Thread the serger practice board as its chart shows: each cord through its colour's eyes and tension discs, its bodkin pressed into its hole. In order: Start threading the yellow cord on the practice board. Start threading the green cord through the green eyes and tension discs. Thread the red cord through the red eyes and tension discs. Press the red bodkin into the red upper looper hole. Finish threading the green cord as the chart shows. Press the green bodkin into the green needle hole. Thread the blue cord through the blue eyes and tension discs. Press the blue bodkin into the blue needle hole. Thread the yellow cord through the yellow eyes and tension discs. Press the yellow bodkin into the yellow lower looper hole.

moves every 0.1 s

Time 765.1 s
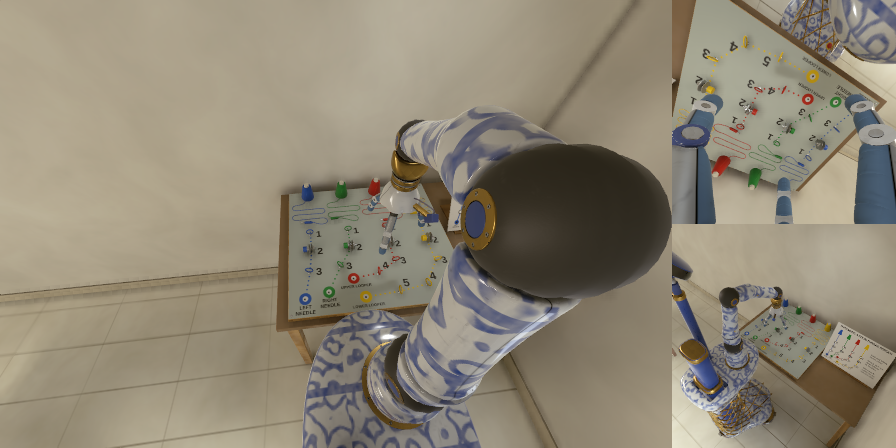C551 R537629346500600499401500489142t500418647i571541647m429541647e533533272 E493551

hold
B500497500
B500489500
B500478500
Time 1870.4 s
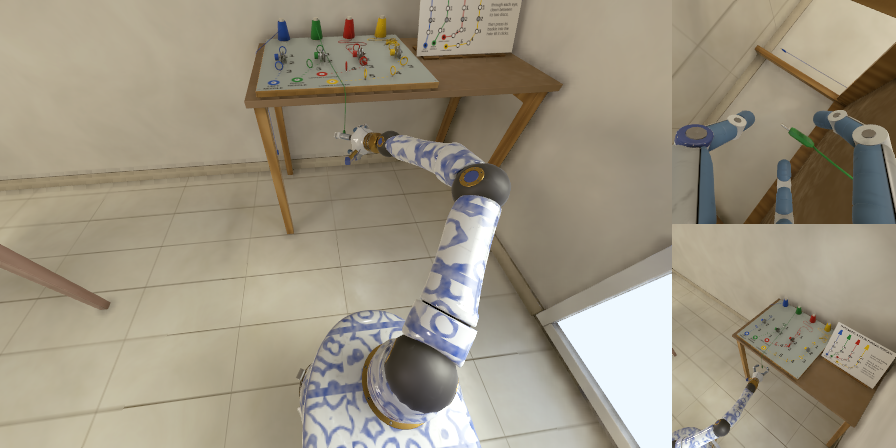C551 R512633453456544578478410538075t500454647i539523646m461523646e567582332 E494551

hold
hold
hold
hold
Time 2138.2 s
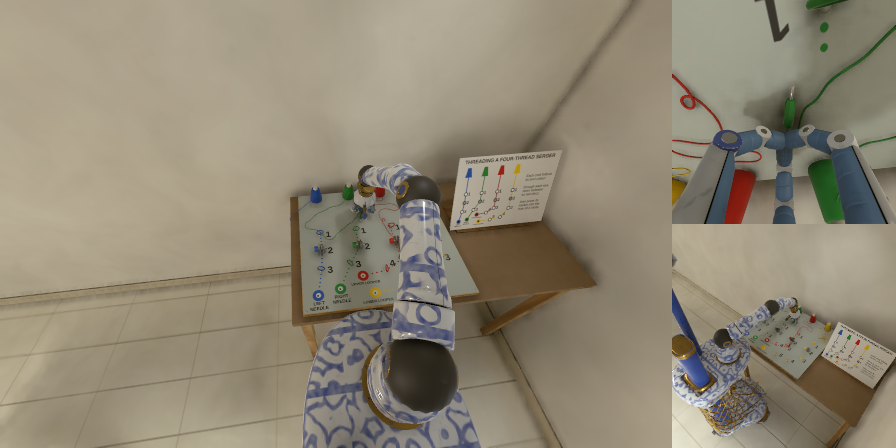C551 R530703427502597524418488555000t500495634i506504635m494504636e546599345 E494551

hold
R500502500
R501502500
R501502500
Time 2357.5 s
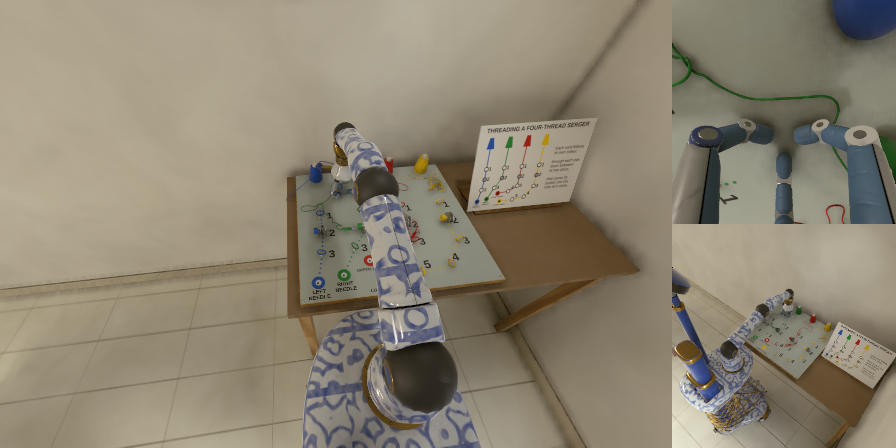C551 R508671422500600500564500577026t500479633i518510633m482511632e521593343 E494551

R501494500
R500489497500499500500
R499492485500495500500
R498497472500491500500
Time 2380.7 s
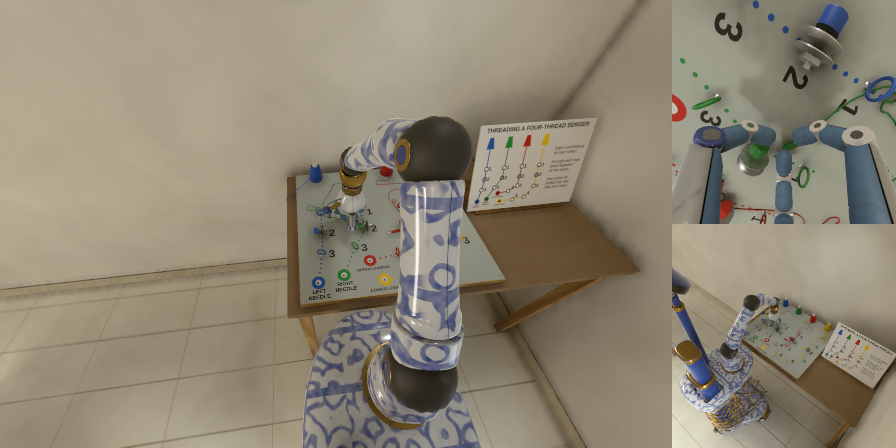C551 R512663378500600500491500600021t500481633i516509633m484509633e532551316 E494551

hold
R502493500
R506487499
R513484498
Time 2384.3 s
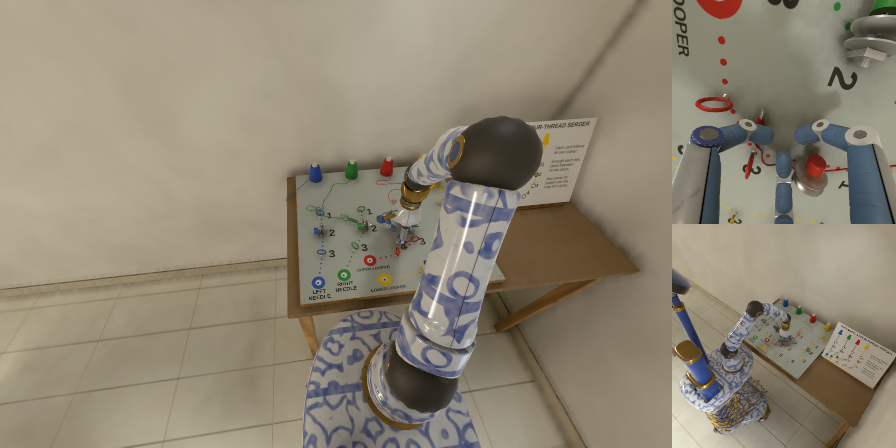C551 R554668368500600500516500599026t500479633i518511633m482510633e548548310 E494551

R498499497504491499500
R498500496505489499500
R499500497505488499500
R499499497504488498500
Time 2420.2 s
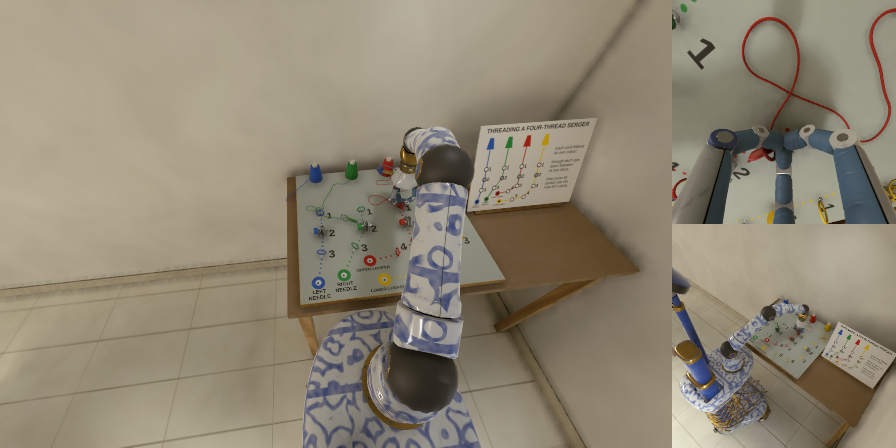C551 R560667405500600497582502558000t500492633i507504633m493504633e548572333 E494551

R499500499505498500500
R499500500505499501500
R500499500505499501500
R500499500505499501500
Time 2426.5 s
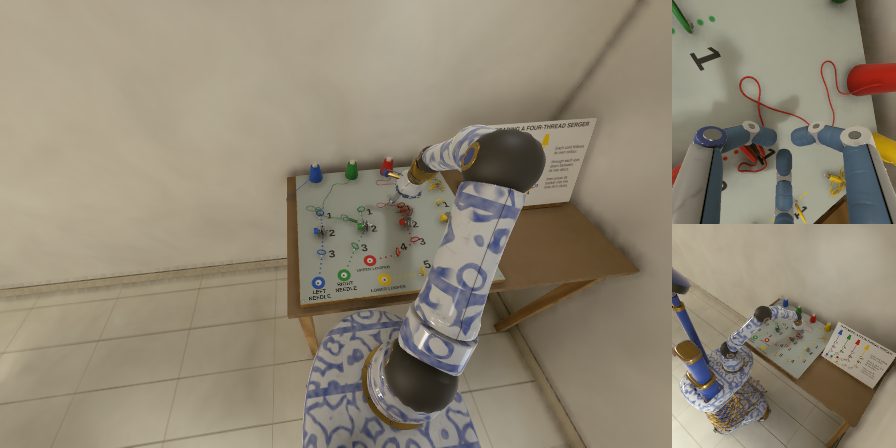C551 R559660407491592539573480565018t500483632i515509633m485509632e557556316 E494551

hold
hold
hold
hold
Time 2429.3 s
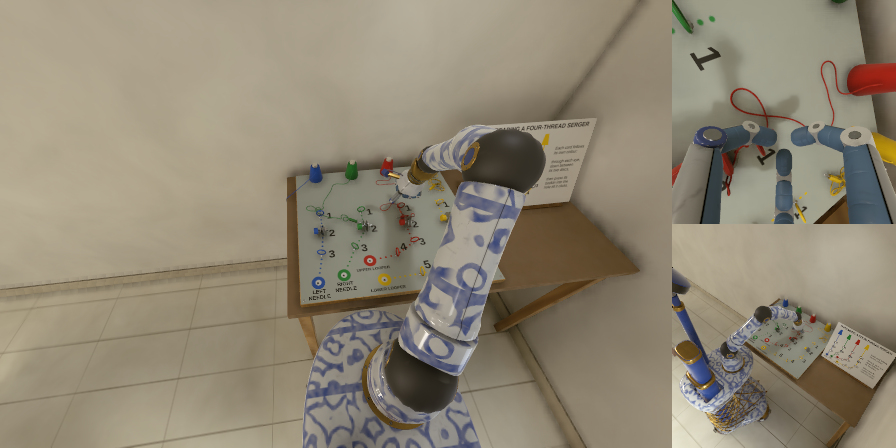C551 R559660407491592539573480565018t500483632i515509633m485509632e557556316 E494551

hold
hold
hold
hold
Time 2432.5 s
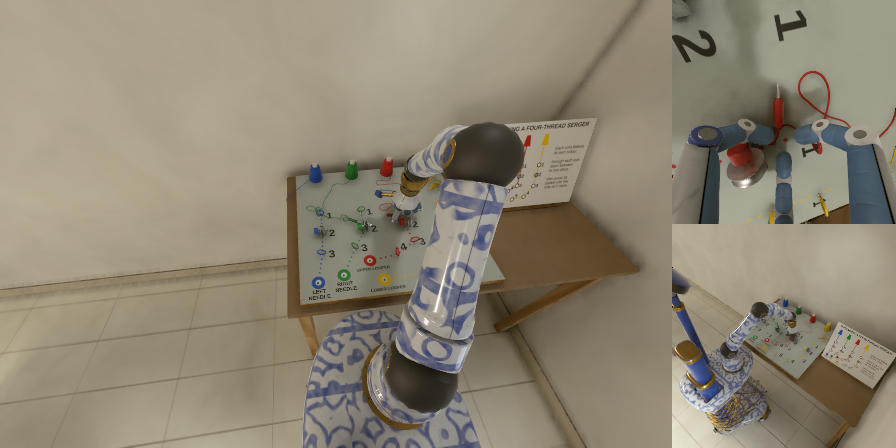C551 R558668391504598520558481579026t500479632i518510633m482510632e549554317 E494551

hold
hold
hold
hold
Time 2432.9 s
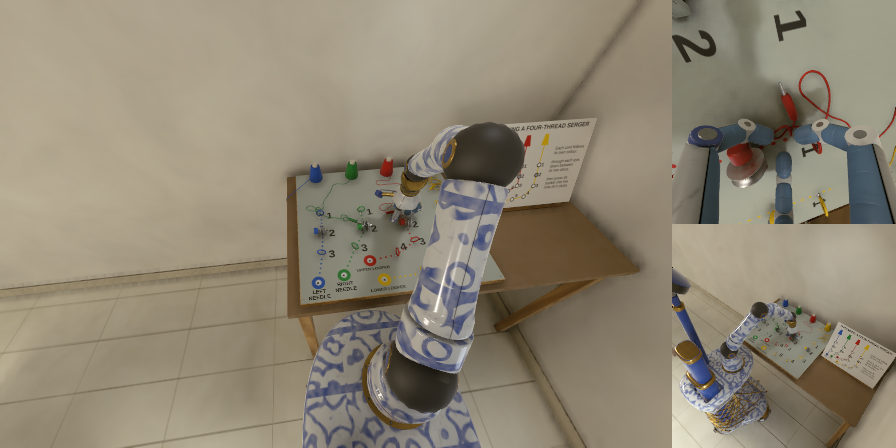C551 R558668391504598520558481579026t500479632i518510633m482510632e549554317 E494551

R498501501495500501500
R495501502489500502500
R494501503487500503500
R494501502487500503500
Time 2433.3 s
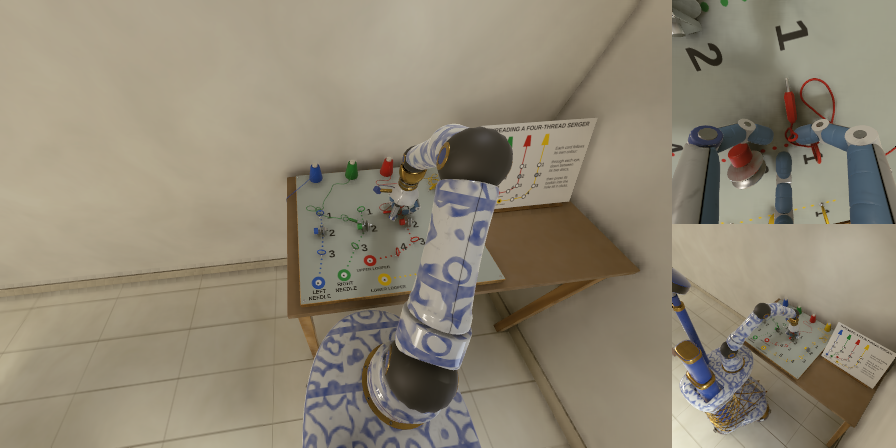C551 R556668391501600505559496581026t500479632i518510633m482510632e550558321 E494551

R496506501492500502500
R499511501
R501508500
hold
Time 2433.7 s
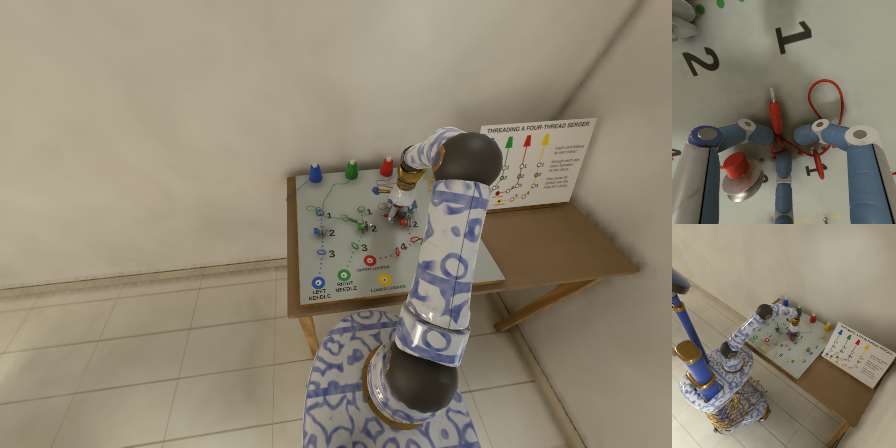C551 R556671391500600500559500581026t500479632i518510633m482510632e550562325 E494551

hold
hold
hold
hold
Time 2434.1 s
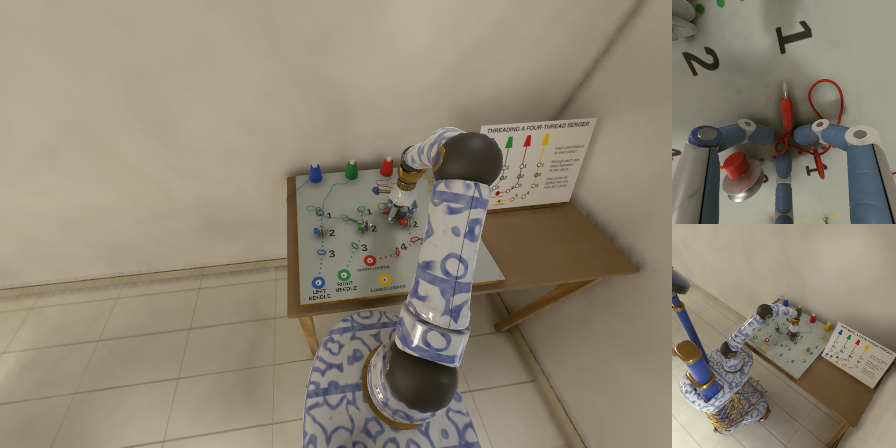C551 R556671391500600500559500581026t500479632i518510633m482510632e550562325 E494551

R500494500
R498489500
R492491498
R487498496
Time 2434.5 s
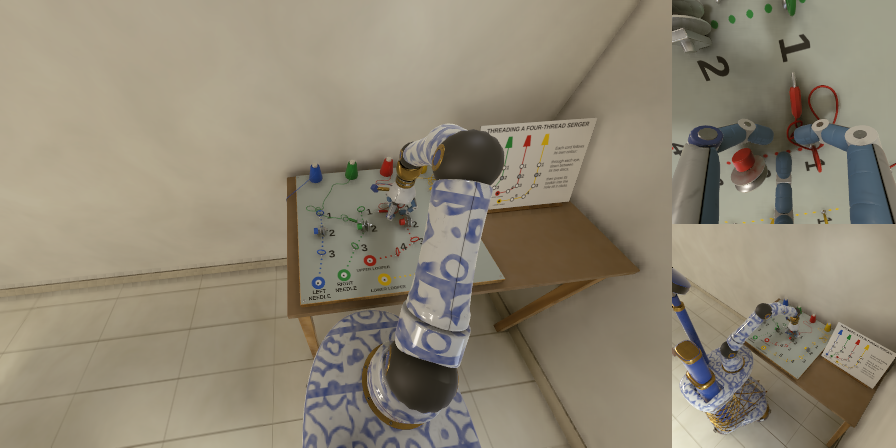C551 R553668391500600500559500581026t500479632i518510633m482510632e549560324 E494551

R490506497
R496510499
R500508500
hold
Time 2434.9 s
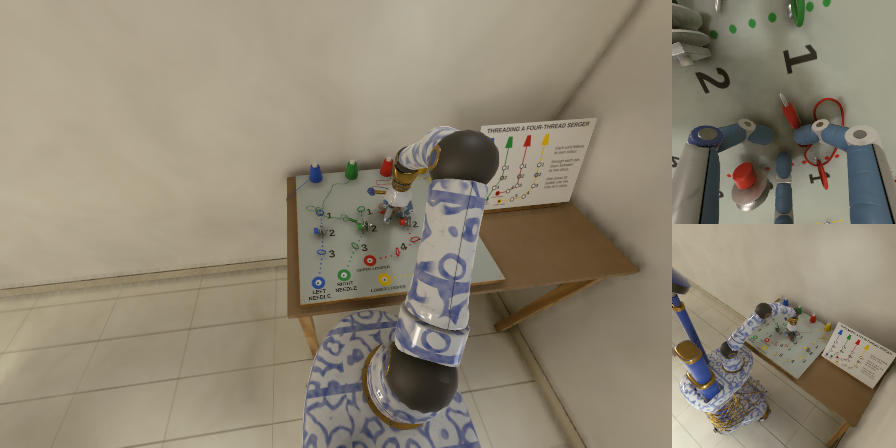C551 R552671390500600500559500581026t500479632i518510632m482510632e548561324 E494551

hold
hold
hold
Ri500501500
hold
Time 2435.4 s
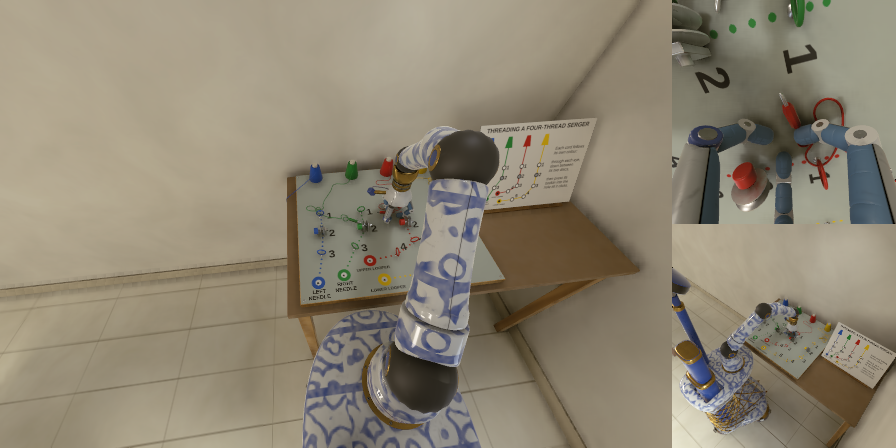C551 R552671390500600500559500581026t500479632i518510632m482510632e548561324 E494551

R501501500
hold
Ri500501501
hold
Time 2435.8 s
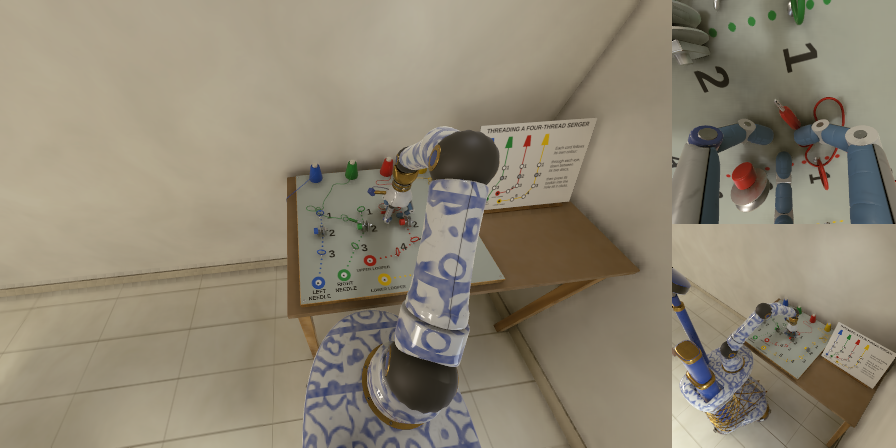C551 R552671390500600500559500581026t500479632i518510632m482510632e548561325 E494551

hold
R500500500
R500499500i501501501
R500494500
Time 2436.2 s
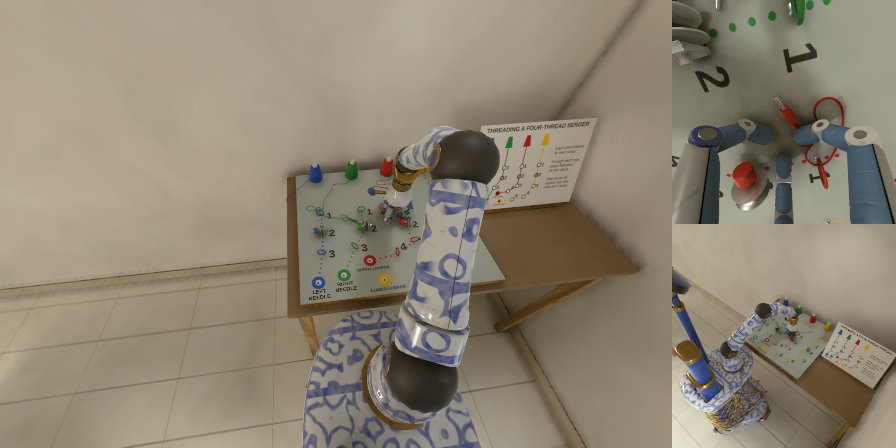C551 R552671390500600500559500581026t500479632i518511633m482510632e548561324 E494551

R498490500
R492492502
R488498504
R492506503i500499499
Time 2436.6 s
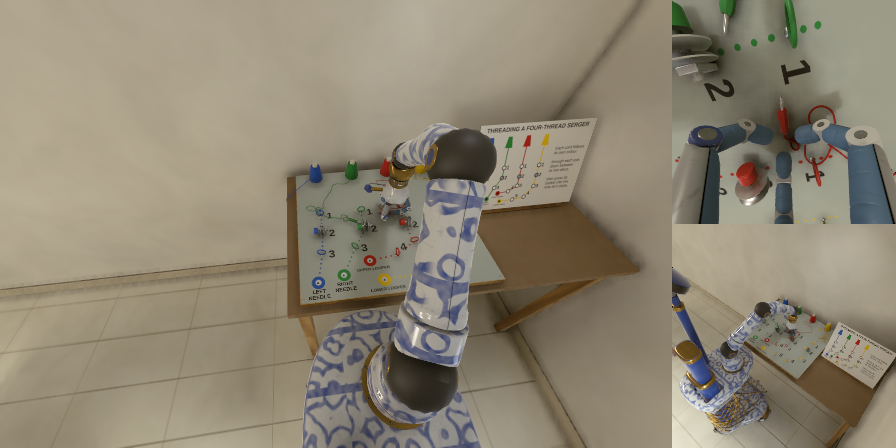C551 R549669391500600500559500581027t500479632i519511633m482510632e547560324 E494551

R497510501
R499507500
R500502500
hold
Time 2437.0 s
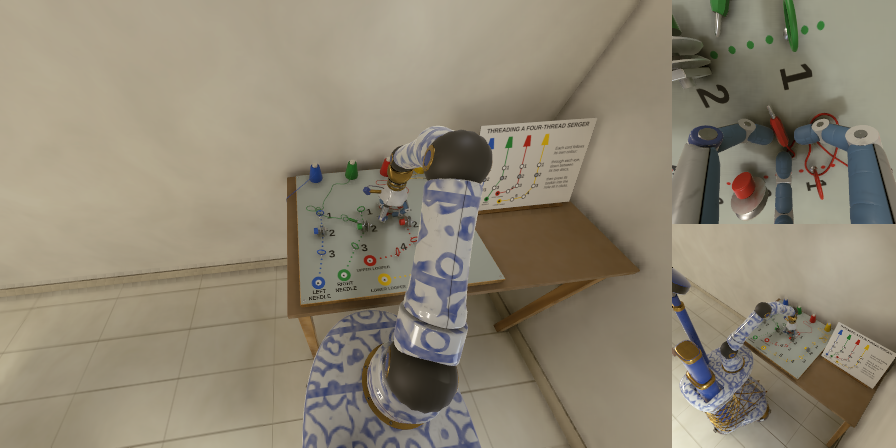C551 R548671391500600500559500581026t500479632i519510632m482510632e546561325 E494551

hold
hold
hold
R500494500
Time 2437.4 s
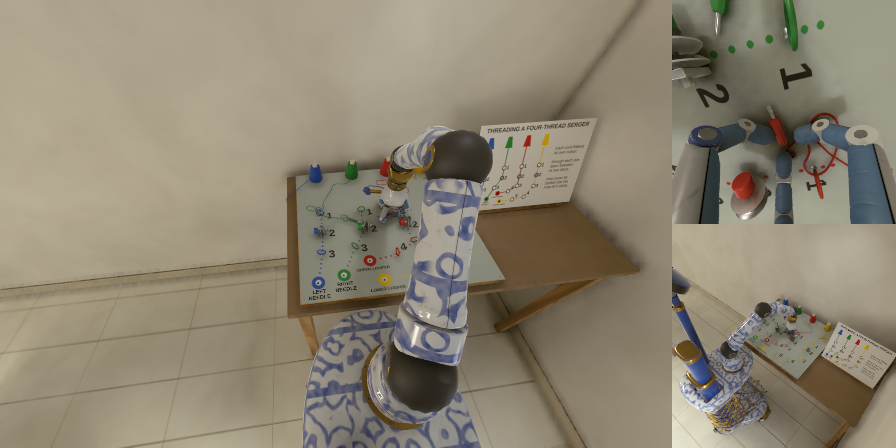C551 R548671391500600500559500581026t500479632i519510632m482510632e546561325 E494551

R499489500
R497492499
R495499498
R497505498
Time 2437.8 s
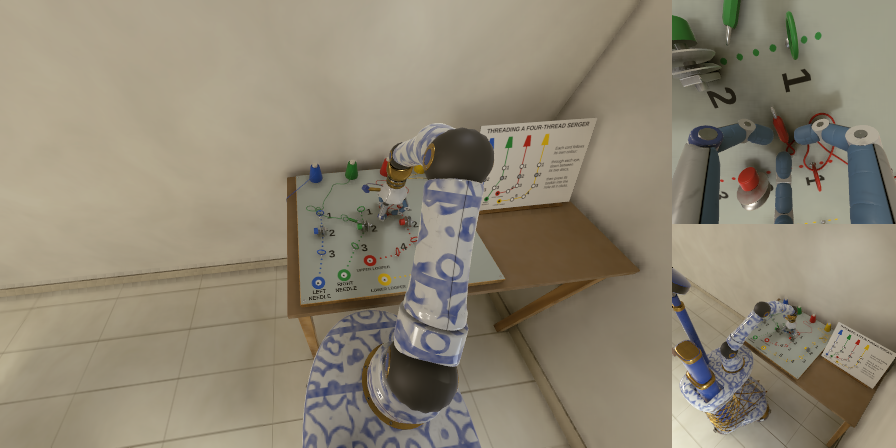C551 R547669391500600501559500581026t500479632i519510632m482510632e546560324 E494551

R499509499
R500508500
hold
hold
hold
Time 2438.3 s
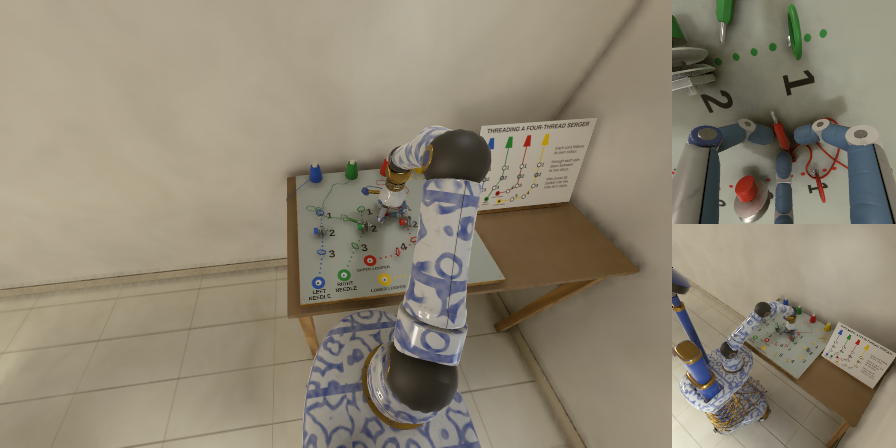C551 R547671391500600500559500581026t500479632i519510632m482510632e546561325 E494551

R500494500
R500489499
R498492499
R496498499
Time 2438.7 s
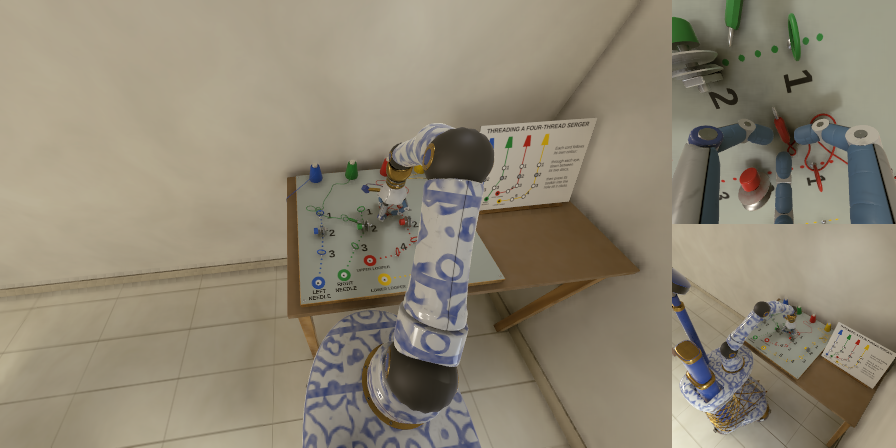C551 R546668391500600501559500581026t500479632i519510632m482510632e545559324 E494551

R497505499
R499510499
R500508500
hold
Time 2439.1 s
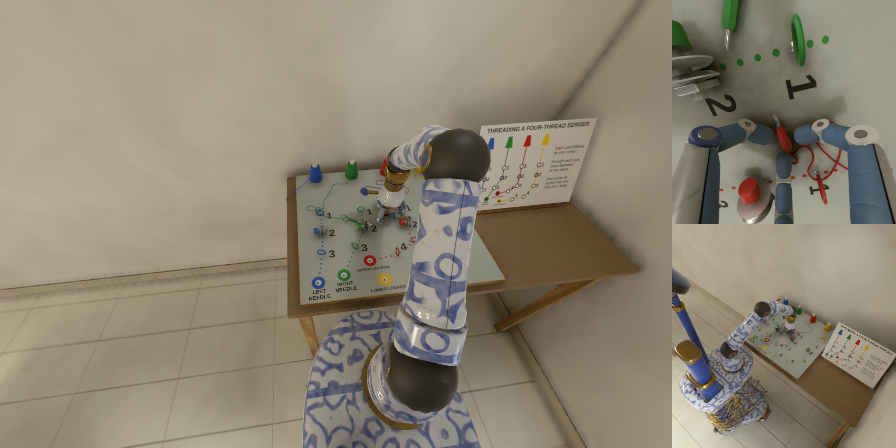C551 R546671390500600500559500581026t500479632i519510632m482510632e545561325 E494551

hold
R500494500
R500489500
R498491500
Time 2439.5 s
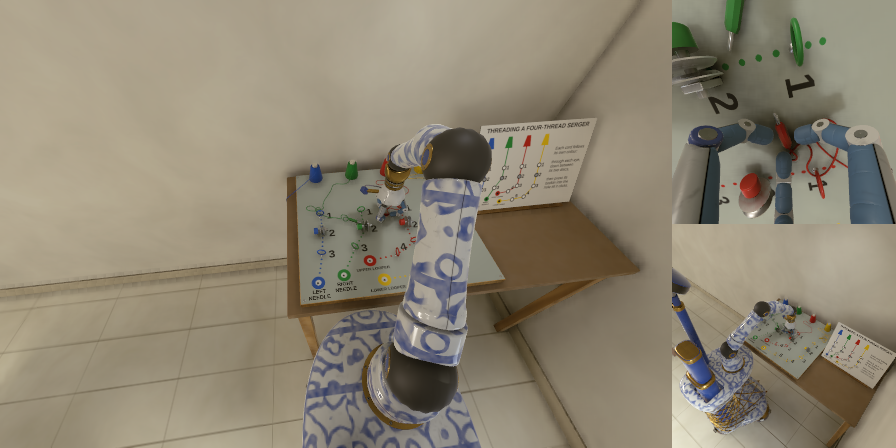C551 R546669391500600500559500581026t500479632i519510632m482510632e545560324 E494551

R497498500
R498505500
R499510500
R500507500
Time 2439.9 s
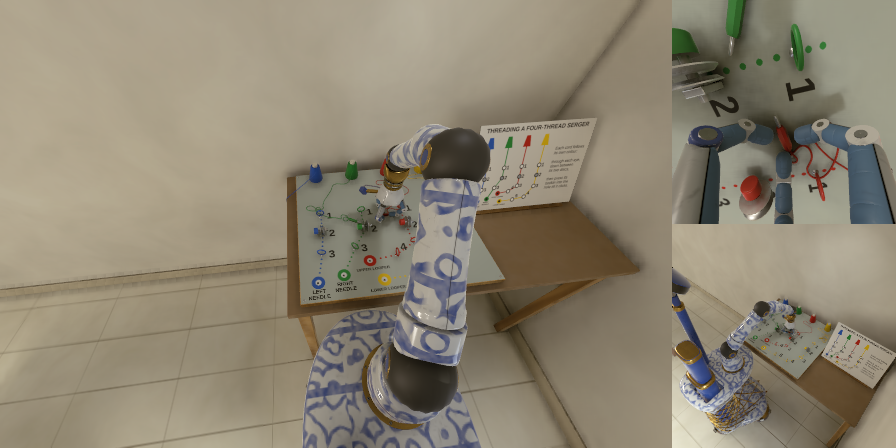C551 R545671391500600500559500581026t500479632i519510632m482510632e544560325 E494551

R500503500
hold
R500500500
hold
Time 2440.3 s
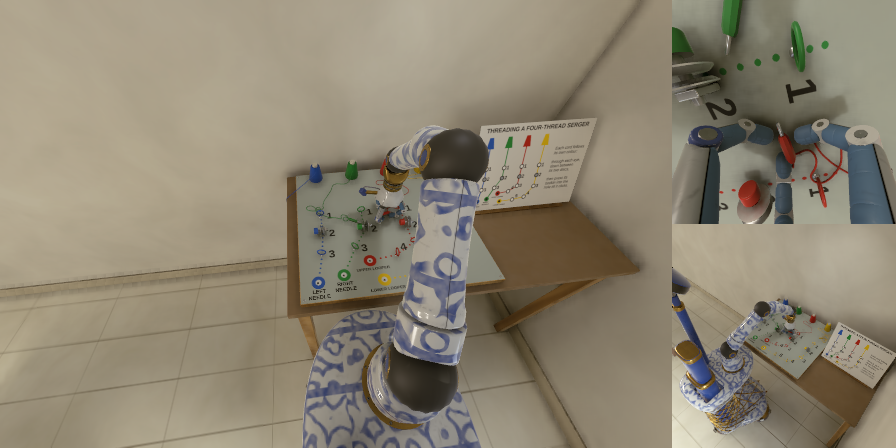C551 R545671391500600500559500581026t500479632i519510632m482510632e545561325 E494551

hold
hold
hold
hold
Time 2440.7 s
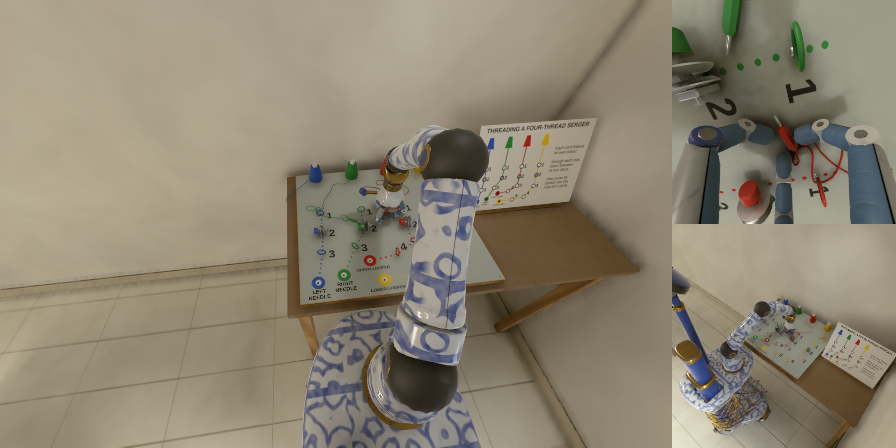C551 R545671391500600500559500581026t500479632i519510632m482510632e545561325 E494551

hold
R500494500
R500489500
R501491502
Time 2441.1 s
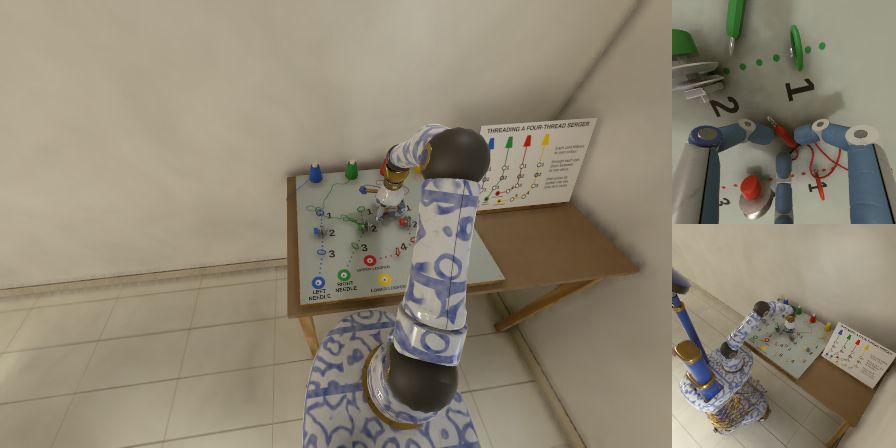C551 R545669391500600501559500581026t500479632i519510632m482510632e544559324 E494551

R502498503
R502506502
R501510500
R500507500
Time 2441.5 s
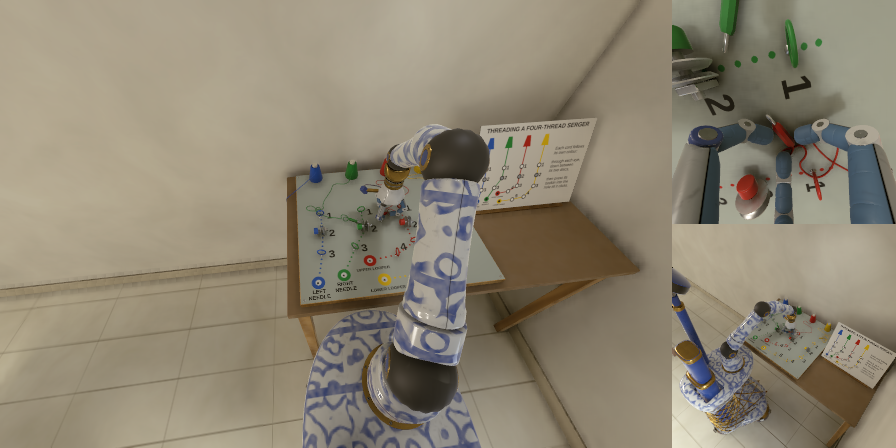C551 R546671391500600500559500581026t500479632i519510632m482510632e545561325 E494551

hold
R500500500
hold
hold
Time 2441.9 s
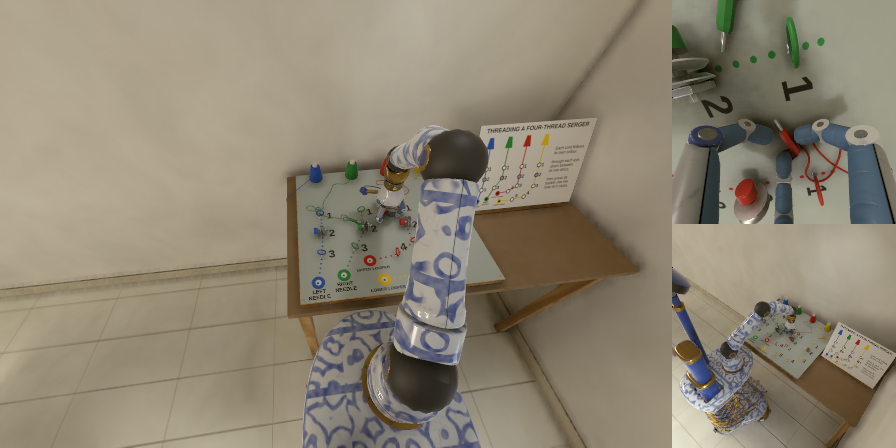C551 R545671391500600500559500581026t500479632i519510632m482510632e545561325 E494551

hold
hold
hold
R500494500
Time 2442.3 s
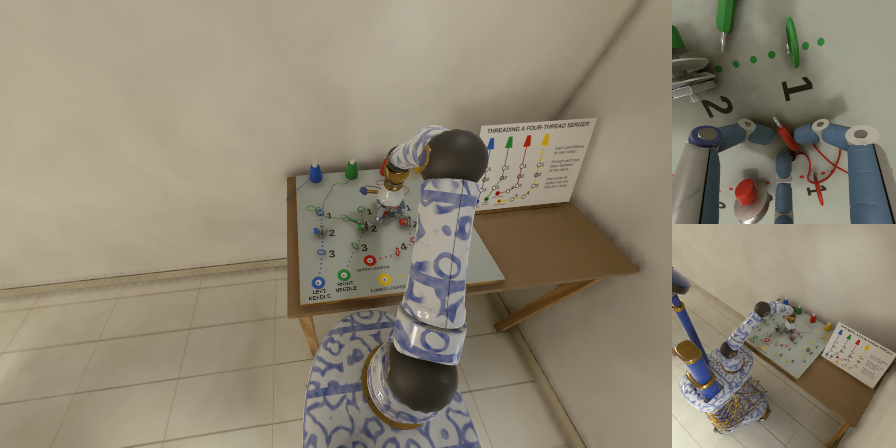C551 R545671391500600500559500581026t500479632i519510632m482510632e545561325 E494551

R500489500
R501492500
R501498501
R501505501
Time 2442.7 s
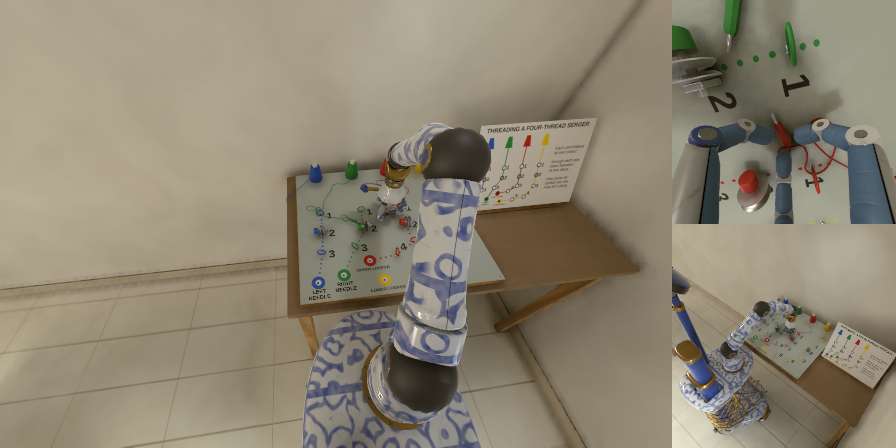C551 R546668392500600500559500581026t500479632i519510632m482510632e545560324 E494551

R500510501e504506505
R500508500
hold
hold
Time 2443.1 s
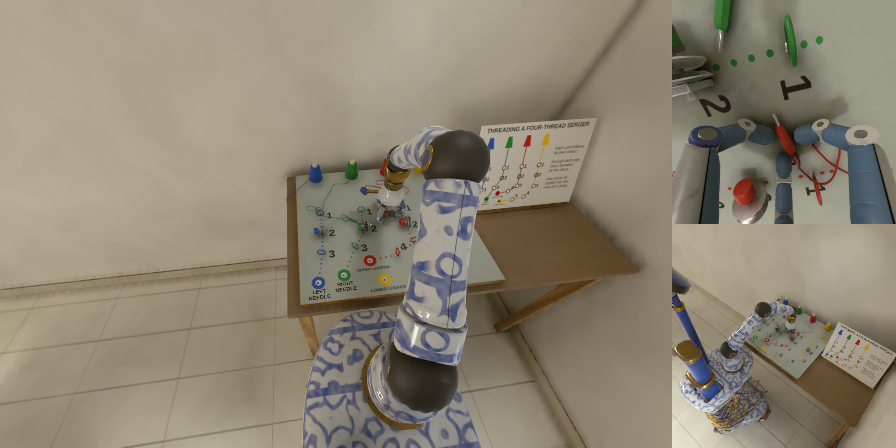C551 R546671392500600500559500581026t500479632i519510632m482510632e546561326 E494551

hold
hold
hold
Rm500501501
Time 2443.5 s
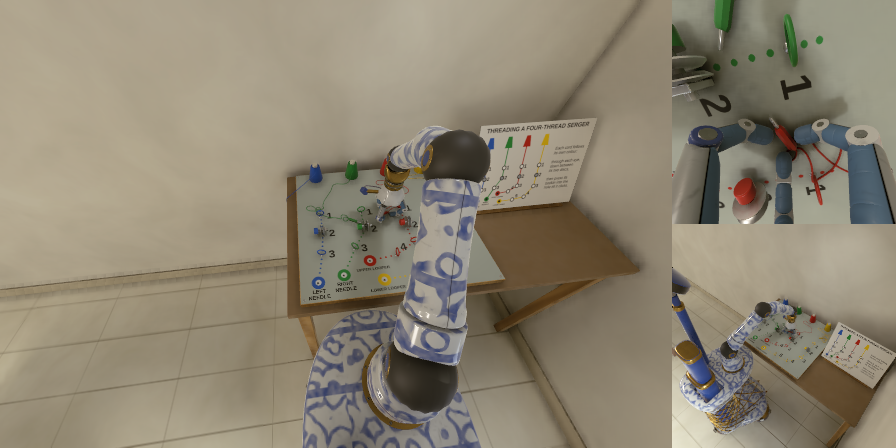C551 R546671392500600500559500581026t500479632i519510632m482510632e546561325 E494551

hold
R500497500
R500491500
R499490499
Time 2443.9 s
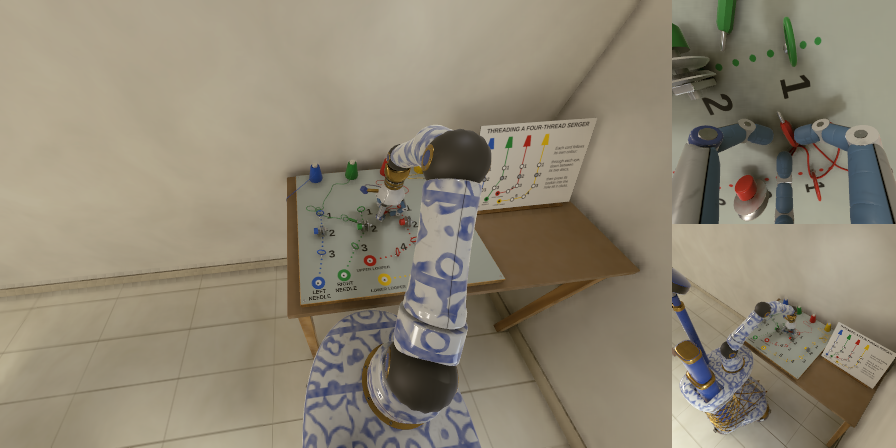C551 R546670392500600501559500581027t500479632i519510632m482511633e546561325 E494551

R498495498
R498502499m500499500
R499508499
R500509499
